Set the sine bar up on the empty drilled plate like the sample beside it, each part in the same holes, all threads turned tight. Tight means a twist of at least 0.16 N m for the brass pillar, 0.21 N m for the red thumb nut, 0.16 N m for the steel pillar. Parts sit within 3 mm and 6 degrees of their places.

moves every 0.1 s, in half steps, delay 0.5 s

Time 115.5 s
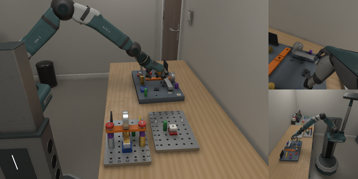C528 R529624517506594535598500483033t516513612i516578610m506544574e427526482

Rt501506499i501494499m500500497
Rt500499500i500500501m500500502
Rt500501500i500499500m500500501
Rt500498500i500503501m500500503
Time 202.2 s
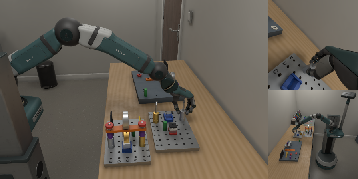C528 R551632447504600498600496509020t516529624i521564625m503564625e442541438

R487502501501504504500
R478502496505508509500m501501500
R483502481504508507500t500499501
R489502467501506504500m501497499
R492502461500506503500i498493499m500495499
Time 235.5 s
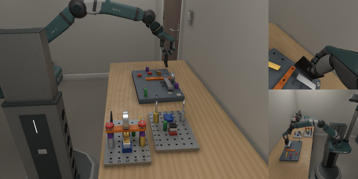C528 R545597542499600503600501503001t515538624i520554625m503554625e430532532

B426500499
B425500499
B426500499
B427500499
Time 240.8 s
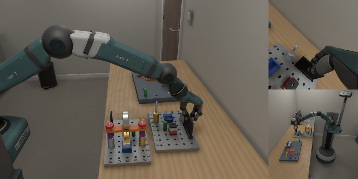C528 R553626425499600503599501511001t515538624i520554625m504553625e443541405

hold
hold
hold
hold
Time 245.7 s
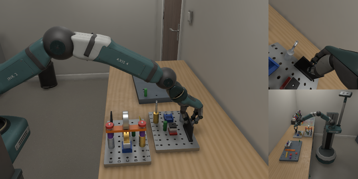C528 R553628424500600505600500508005t515535625i521555625m504555625e444542405

R499476499
R497458497
R499446490499500499500
R499442466494498497500
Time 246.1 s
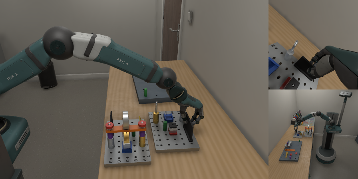C528 R553628424500600505600500508012t515533625i521559625m504560625e444542405

R497446443492496497500
R496458436490496498500
R497470443492498497500
R499482457494498497500
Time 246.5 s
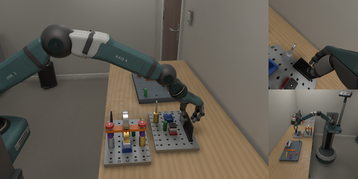C528 R553624424500600504600500508012t515533625i521560625m504561625e443540405

R499488472496498498500
R499494484
hold
R501500499500500500500
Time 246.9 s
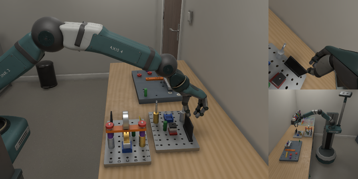C528 R552613414502600499600498510012t515533625i521560625m504561625e439534401

hold
hold
B505500500
B513500500
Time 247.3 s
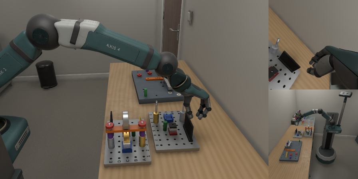C528 R552610408504600496599497511012t515533625i521560625m504561625e438532398

B523500500
B532500500
B540500501
B547500501
B554500501
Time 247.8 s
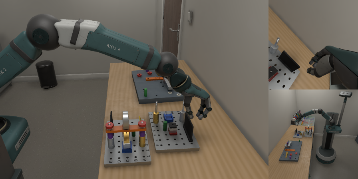C528 R552610408504600496599497511012t515533625i521560625m504561625e438532399

B560500500
B565500500
B568500500
B570500501
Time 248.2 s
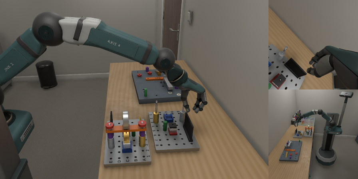C528 R552610420504600496599497511012t515533625i521560625m504561625e437532412

B571500501
R499500499 B572500501
B571500501
B568500501
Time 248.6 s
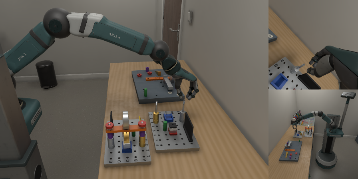C528 R551610445504600496599497511012t515533625i521560625m504561625e436532436

B564500500
B559500500
B555500500
B548500501
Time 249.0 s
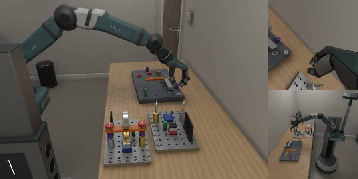C528 R549610476504600496599497511012t515533625i521560625m504561625e434532466

B540500500
B532500500
B523500500
R500500500 B514500500
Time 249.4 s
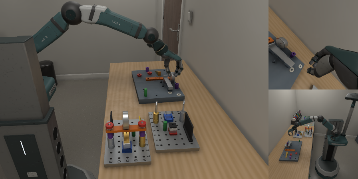C528 R547610503504600496599497511012t515533625i521560625m504561625e433532494

hold
hold
hold
hold
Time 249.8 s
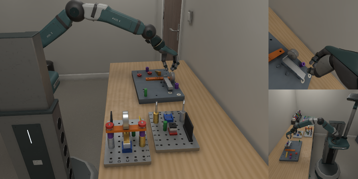C528 R546610521504600496599497511012t515533625i521560625m504561625e432532512

R500502503t500499500i500502501m501501500
R501510507t500488500i500513501m501512500
R499524514503500500500i500512500
R499542514
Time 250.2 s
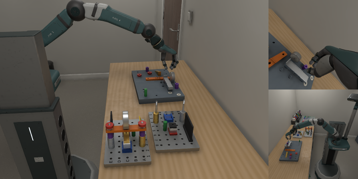C528 R546610525504600496599497511012t515533625i521560625m504561625e432532515

R500554508
R500554503
R500546503
R499528501
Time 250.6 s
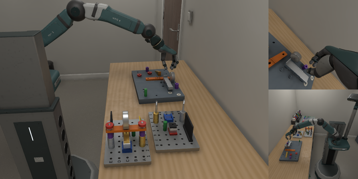C528 R546611525504600496599497511019t515530625i521564626m504564625e432533516

R500514500
R500504500
R500502500
hold
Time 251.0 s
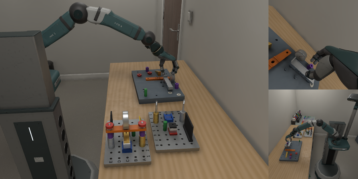C528 R546621527504600497599497511036t515521625i521572625m505573625e434536516

hold
R500508500
R500516500
R500522500
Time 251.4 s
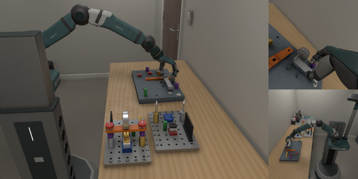C528 R546625528504600497599497511036t515521625i521572625m505573625e436538517

R500522500
R500522500
R500520500
R500520500
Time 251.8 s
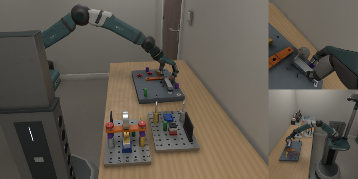C528 R546626528504600497599497511036t515521625i521572625m505573625e436538517

R500518500
R500512500
hold
hold
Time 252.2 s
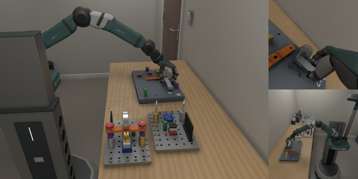C528 R546631528504600497599497511036t515521625i521572625m505573625e437540517

hold
Rt500506500i500496500m500495500
hold
Rt500506500i500496500m500495500
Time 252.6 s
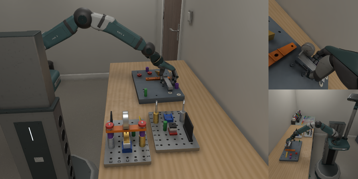C528 R547634528504600497599497511036t515521625i521572625m505573625e438542517

Rt500505500i500496500m500495500
Rt500505500i500496500m500495500
Rt500499500i500496500m500495500
Rt500504499i500498500m500498499
Rt501512496i500494498m500497498
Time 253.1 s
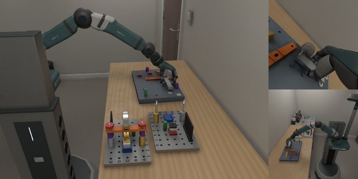C528 R547634528504600497599497511028t515526625i521569625m505569625e438542517

Rt502521494i499490497m500495498
Rt502522493i499488496m500493497
R500492500
R500482500m500492497
R500464497
R499444496499498501500
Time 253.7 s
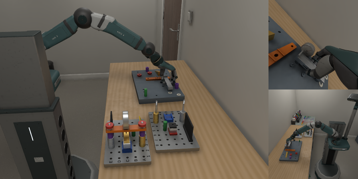C528 R547634528504600497599497511022t515528625i521565625m505565625e438542517

R496432490494494502500
R493436480488488505500
R490448471484484506500
R491458468484482506500
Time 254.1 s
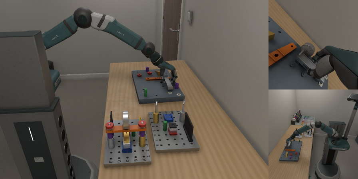C528 R547633528504600497599497511021t515530624i521565625m504565625e438541517

R492462470483480505500
R490464471483478505500
R490468471483480505500
R490470474484482503500
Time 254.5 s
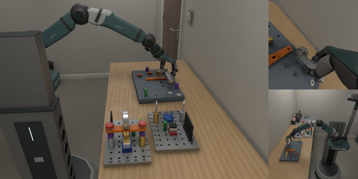C528 R546621525502600493599499516021t515530624i521565625m504565625e435536516

R493474480489484502500
R495482486491490502500
R496490490496494501500
hold
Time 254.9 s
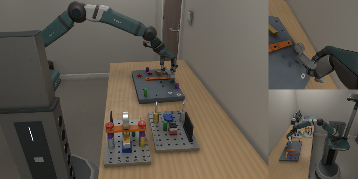C528 R544614519500598480595506529021t515530624i521565625m504565625e433534514

hold
R499496501500500500500
R500496500
Rt500521493 B496500501
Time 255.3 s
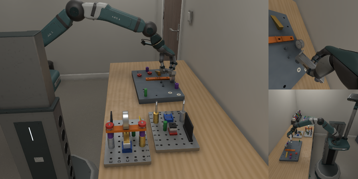C528 R542609514501596472591511539021t515530624i521565625m504565625e432532513

B484500503
B470500505
B465500505
B473500504
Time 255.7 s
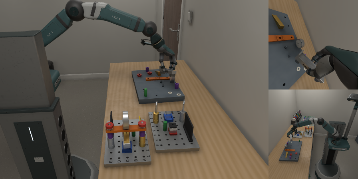C528 R542609513501596471591512540021t516530624i521565625m504565625e431532512

B488500500
B499500489
B502500472
R499496496 B501500455
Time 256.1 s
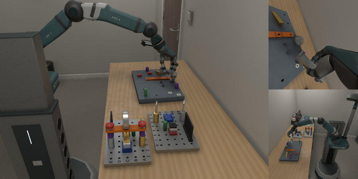C528 R543609506501596471591512541021t515530624i521565625m504565625e432532507

R499496493 B500500442
B500500434
B500500430
R498496499 B500500432
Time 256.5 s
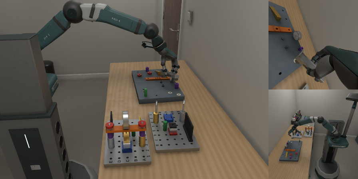C528 R543609500501596471591512539021t515530624i521565625m504565625e432532500

B500500440
B500500452
R499496502 B500500467
R501496503 B500500485
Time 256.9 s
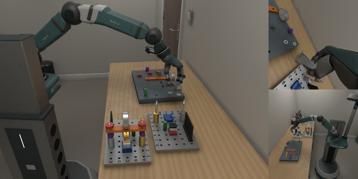C528 R543609468495596471597512523021t515530624i521565625m504565625e434532489

R500496504
hold
hold
hold
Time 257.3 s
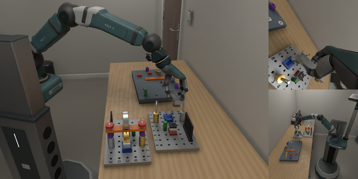C528 R538609439491596472599512507021t515530624i521565625m504565625e434532477

R499500506499498502500
R501508512498496504500
R501526512498496504500
R501544507499496502500
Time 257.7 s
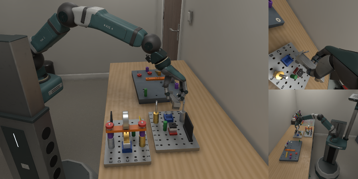C528 R538609438490596472599512505020t515530624i521565625m504565625e434532476

R500556504
R499556502
R497550501
R498536499500500500500
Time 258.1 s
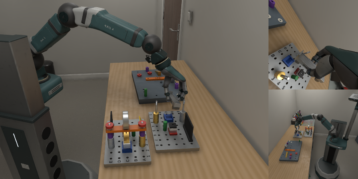C528 R538611439490595472599513508020t515530624i521565625m504565625e434532476

R498520499
R500508500
R499502502
hold
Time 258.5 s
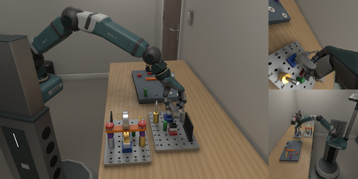C528 R538623440489595471599514509021t515530624i521565625m504565625e437536476

hold
hold
hold
hold
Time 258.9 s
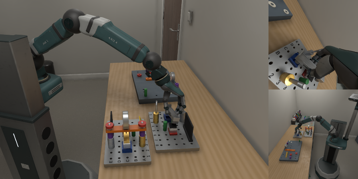C528 R538628440489595472599514509021t515530624i521565625m504565625e438538475

hold
R498494499
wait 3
R498498499
R496502498499502497500
R496506500
R497504501
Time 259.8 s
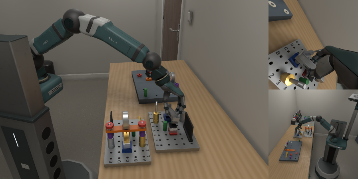C528 R538628440489595472599514509021t515530624i521565625m504565625e438538475

R500502500
R503500499
hold
R504496502
R502496501500500500500
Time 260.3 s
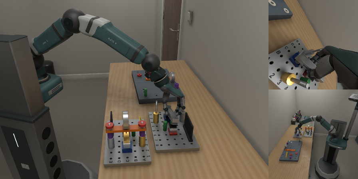C528 R537629440490595472599513508021t515530624i521565625m504565625e438538475

R502498501
R500500500
R497502501
R496500500499500497500
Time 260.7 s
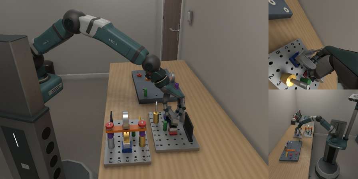C528 R538630440490595472599513508021t515530624i521565625m504565625e438538475

R496498500497500492500
R495498502496502486500
R492498503496502486500
R492498503496500486500
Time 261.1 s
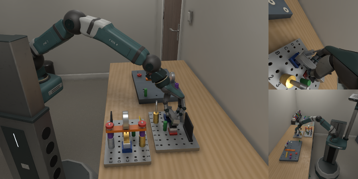C528 R538630440490595472599513508021t515530624i521565625m504565625e439539475

R492502503495500488500
R495504502496500491500
R497504501
hold
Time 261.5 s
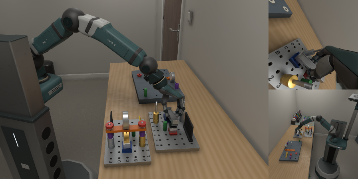C528 R538631440496595470600506507020t515530624i521565625m504565625e438537475

hold
R500504500t501510497i500494498m500496498
Rt501500500i500500501m500500501
Rt500498500i500502500m500502500
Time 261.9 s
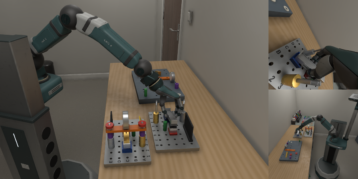C528 R537632440503594467600499507020t515530624i521565625m504565625e436534476

Rt500496500i500504500m500504500
Rt500496500i500505500m500505500
Ri500503500
Rt500498500m500502500
hold
R500494500
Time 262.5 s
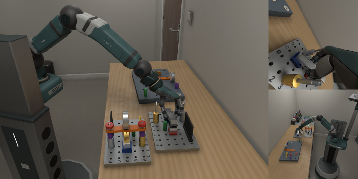C528 R537632440503594467600499507024t515528624i521566626m504566626e436534476

R500486500
R500478500
R498476499
R500476500
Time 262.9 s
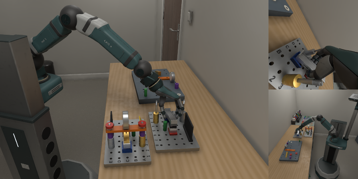C528 R537632440503594467600499507032t515524624i521570625m504571626e436535476

R500476500
R499476502
R499478502
R500478500
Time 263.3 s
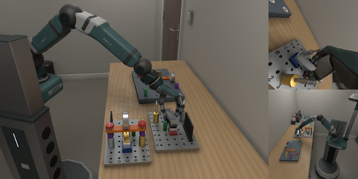C528 R537629440503594467600499507032t514523624i521570625m504571625e435534476

R501476498
R500476500
R500478500
R500478500
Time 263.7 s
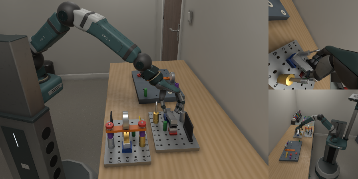C528 R536624440503594467600499507032t514523624i521570625m504571625e433531477

R500480500
R500484500
hold
hold
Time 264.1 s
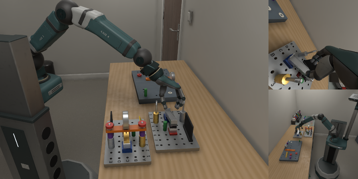C528 R537620440503594467600499507032t514523624i521570625m504571625e432530477

hold
hold
hold
hold
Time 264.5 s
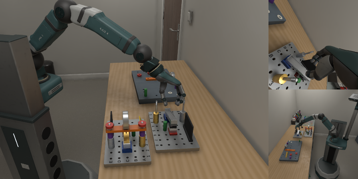C528 R537616440503594467600499507032t514523624i521570625m504571625e431528478

hold
Rt500498500i500502500m500499500
Rt500491501i499511502m500490494
Rt500479502i497522502m501476477
Rt501471499i496526499m502476462
Rt501474497i496523496m502486463
Rm501495477
Rm500498490
Rm500499494
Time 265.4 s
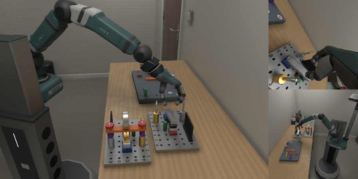C528 R537616440503594467600499507038t514518625i520578627m504564621e431528478

Rm500500495
Rm500501497
hold
hold
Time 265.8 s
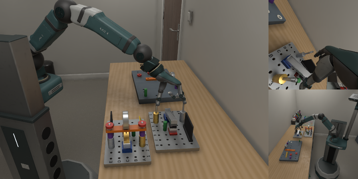C528 R537616440503594467600499507070t515489623i516604624m506543580e431528478

hold
R501488507503502499500t500510502i500491502
R499476515t500517502i500482502
R495474531505502498500t500515501
R494480546510504498500t500510500i500488500
R494490558513506500500t500509500i500489500
